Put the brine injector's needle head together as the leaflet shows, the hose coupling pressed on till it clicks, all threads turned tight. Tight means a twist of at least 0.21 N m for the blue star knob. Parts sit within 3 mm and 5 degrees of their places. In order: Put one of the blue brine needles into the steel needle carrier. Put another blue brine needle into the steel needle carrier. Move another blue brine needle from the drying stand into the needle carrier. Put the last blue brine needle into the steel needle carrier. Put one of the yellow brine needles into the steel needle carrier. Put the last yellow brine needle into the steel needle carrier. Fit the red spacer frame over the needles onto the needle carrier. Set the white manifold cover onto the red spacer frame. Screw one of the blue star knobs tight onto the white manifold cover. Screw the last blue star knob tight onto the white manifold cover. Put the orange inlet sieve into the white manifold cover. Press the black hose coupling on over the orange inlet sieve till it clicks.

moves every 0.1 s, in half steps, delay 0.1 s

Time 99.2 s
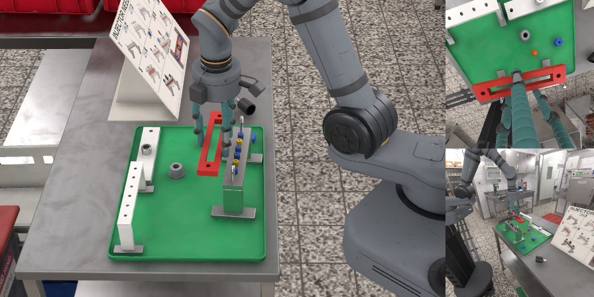C540 R497732540499600500462499592062e534620510

R517494517
hold
hold
hold
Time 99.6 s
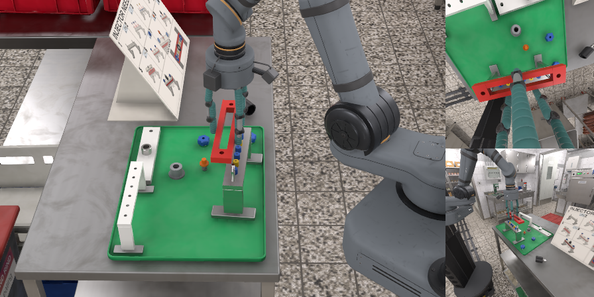C540 R500730543500600500462500592062e535620511

R519502497500498500500
R534506494
R531510495
R521516497
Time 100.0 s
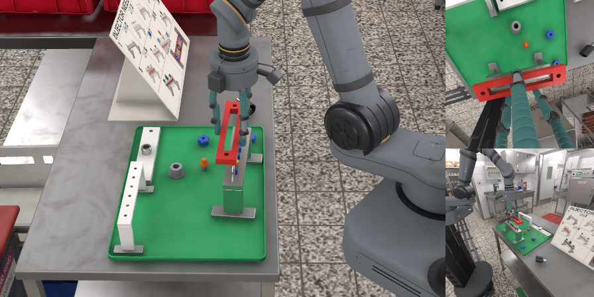C540 R505731542500600500461500592062e538619511

R508524499
R502526500
R500516498
R500504498
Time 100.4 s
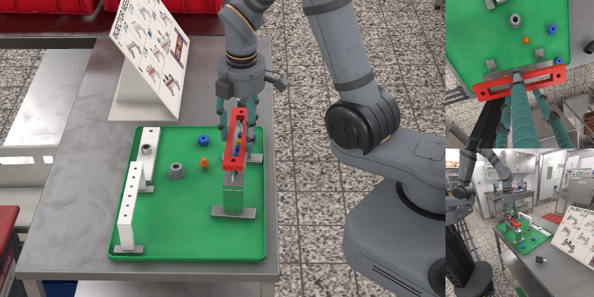C540 R506736542500600500461500592062e536620513

hold
hold
R500510500
R502520500
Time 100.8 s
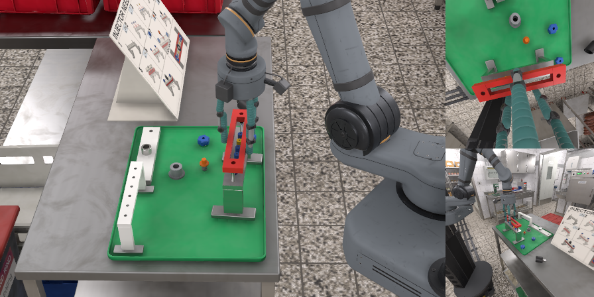C540 R506736542500600500461500592062e536620513

R502524500
R500520500
R500516500
R500512500
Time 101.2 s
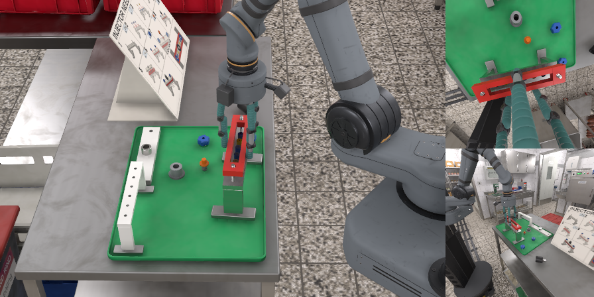C540 R507740542499600498461502592063e535622516

hold
hold
R502498502
R501494504
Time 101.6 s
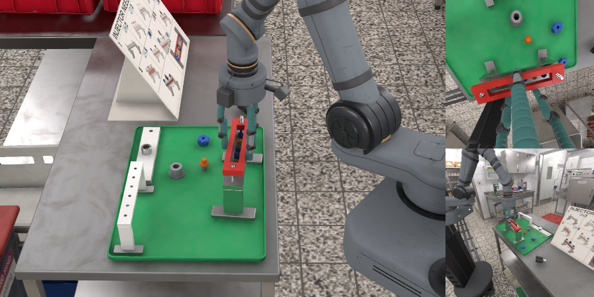C540 R507741542499600498461501592062e534622516

R499500504
R501506504
R501508504
hold
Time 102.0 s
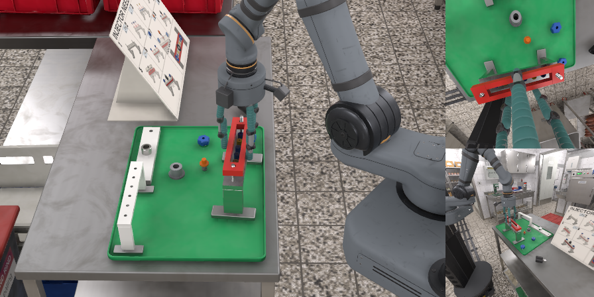C540 R507741542499600498461501592062e534622516

hold
R500498502
R498494502
R498500500
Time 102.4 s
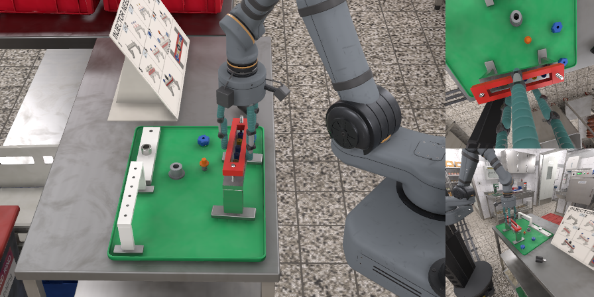C540 R506740542500600499461500592062e534622515

R500508500
hold
hold
hold
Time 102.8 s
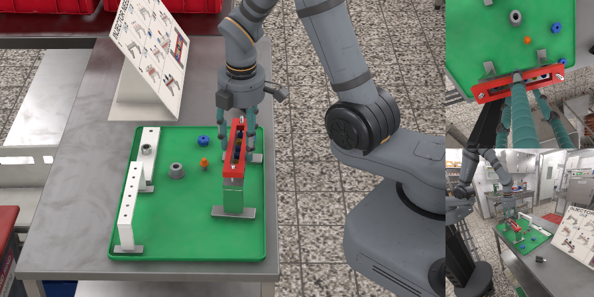C540 R506742542500600500461500592062e534622515

R500516500
R500530500
R498522500
hold
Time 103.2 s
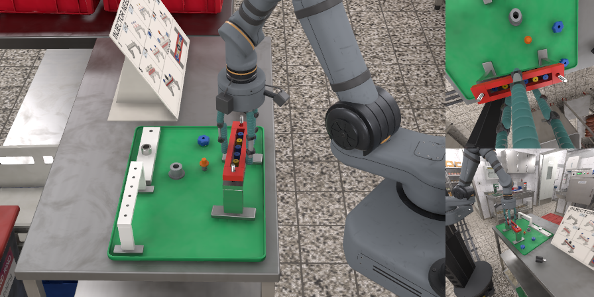C540 R506745542500600502461499592063e532624516

R500504500
hold
R500504500496500499513
hold
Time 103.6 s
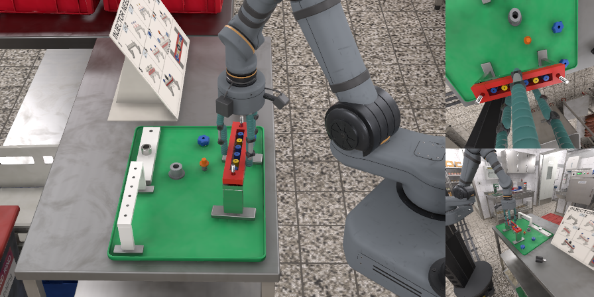C540 R506745542500600502461498592063e531624517

hold
hold
hold
hold
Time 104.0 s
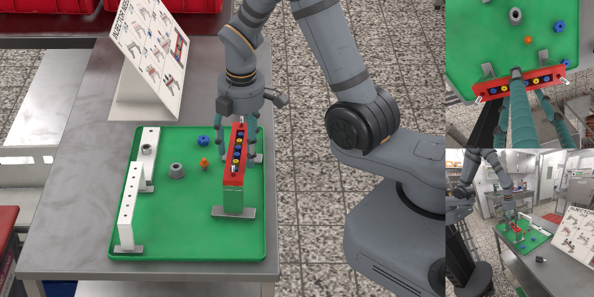C540 R506746542500600500461500592076e531624518

hold
R498468500
R491440505504500503463
R460448520512500514500
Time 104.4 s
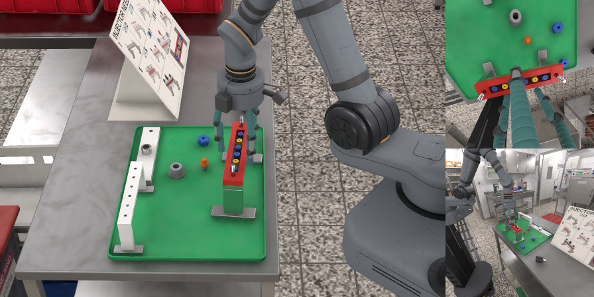C540 R505739542499600501461499592075e534621514

R429476537520500526500
R409502547522500528500
R406516549516500523500
R409524545510500514500
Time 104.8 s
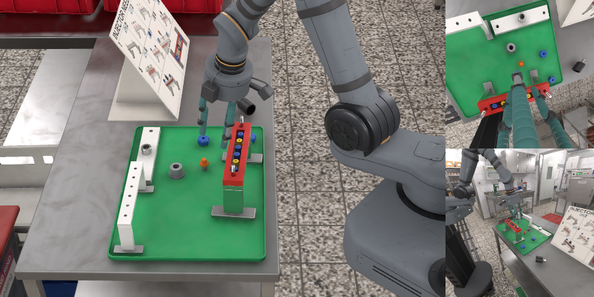C540 R488738551482597514463480591046e532623514

R413528544
R412532542
R411534544500498502500
R413534544
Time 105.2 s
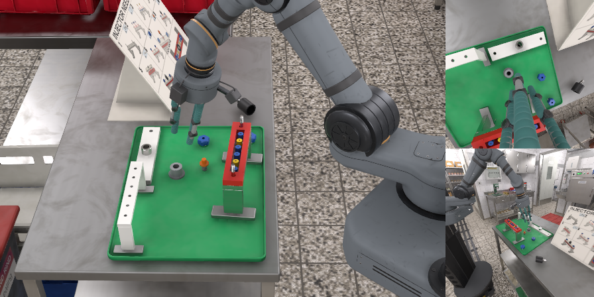C540 R469745560480597515463478590039e519634522

R415532544
R423530538498500500500
R433528533495500495500
R438526532495500495500
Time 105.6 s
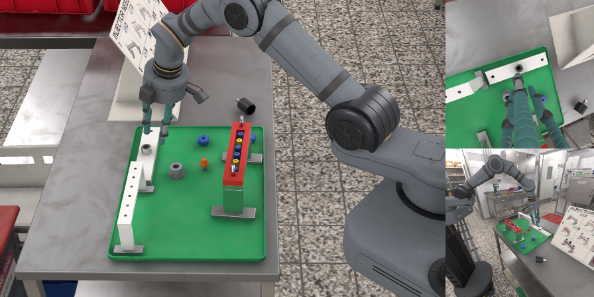C540 R453751568483598512462482591039e508652529

R438524532500500500500
R442520529503500505500
R465510516
hold
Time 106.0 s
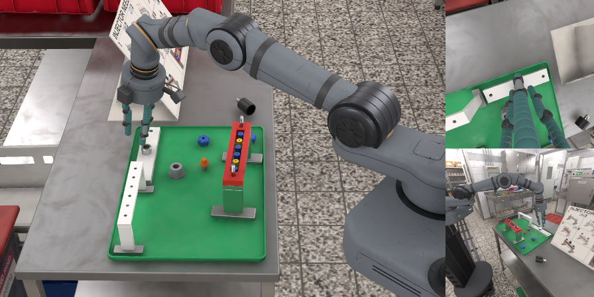C540 R442756574483598512462482591039e503670532

hold
R498498502502500502500
hold
hold
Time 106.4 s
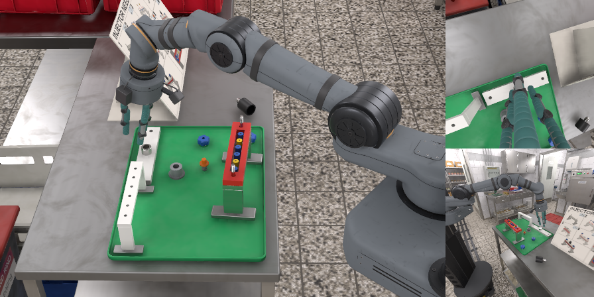C540 R442755574482597513463481591039e503669532

R509508497498500500500
R517516493496500497500
R522526492497500495500
R520532489497500493500
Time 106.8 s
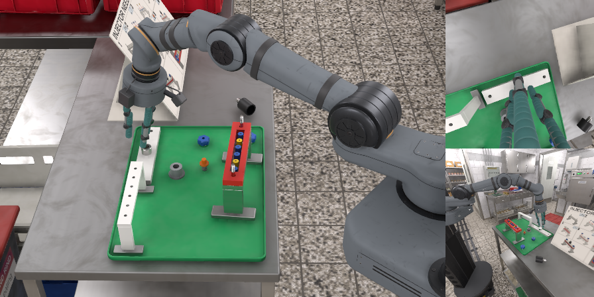C540 R445759573483598511462483591039e504668533

R514538492
R505538497498500498500
R502524500
R500508502
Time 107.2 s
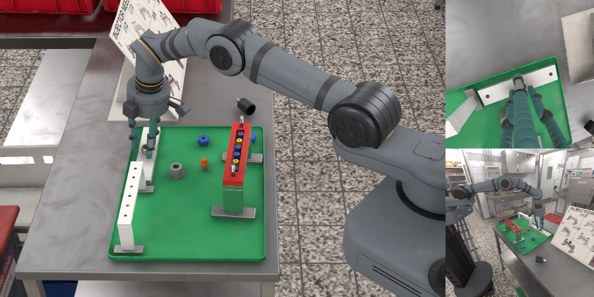C540 R447765572486599510462485591039e503672533

hold
R500502500500500500476
hold
hold
hold
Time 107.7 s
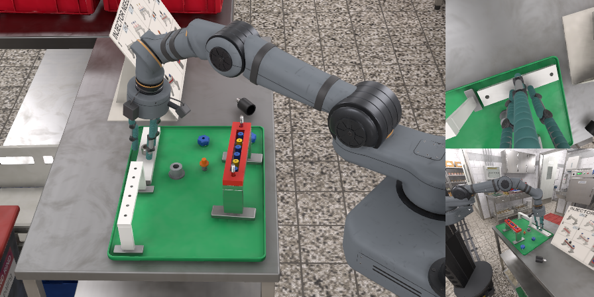C540 R447766571486599510462486591032e503672533

hold
hold
hold
hold
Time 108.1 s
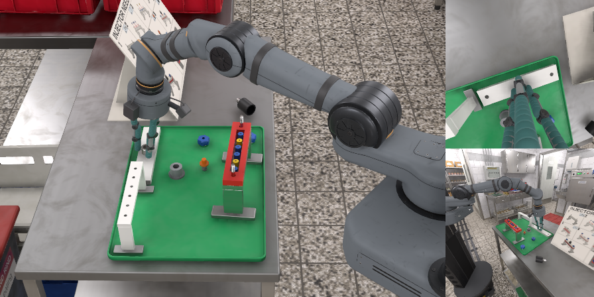C540 R447766572486599509462486591026e503672533

hold
hold
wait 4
R496500501
hold
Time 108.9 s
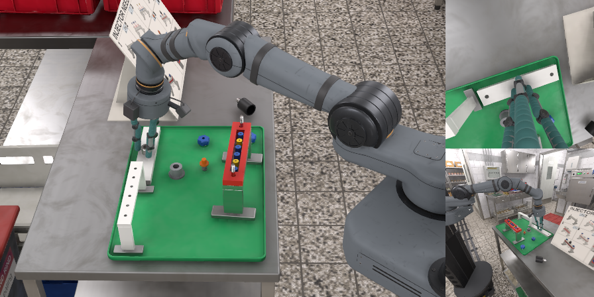C540 R447766572486599509462486591025e503673533

hold
hold
R498486502
R498470502
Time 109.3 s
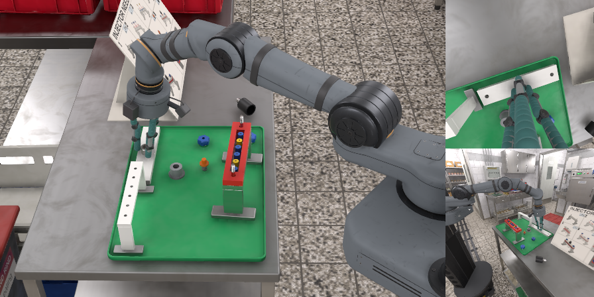C540 R447765571486599509462486591025e503672533

R500460500
R502462498
R502476500
R502492500
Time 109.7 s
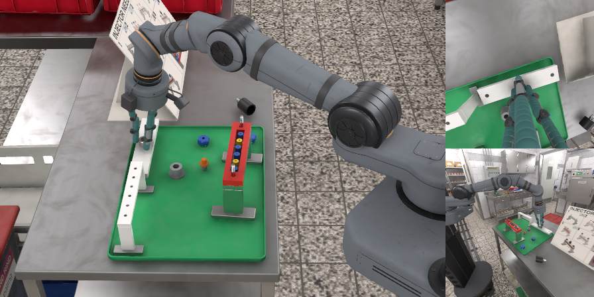C540 R446758572486598510462485591025e504668533

hold
hold
hold
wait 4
R502464498
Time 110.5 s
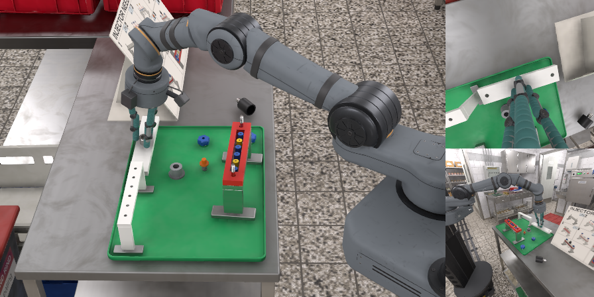C540 R447758572486599510462485591025e504667533

R505428497
R520408487
R539410476500502500500
R559424465
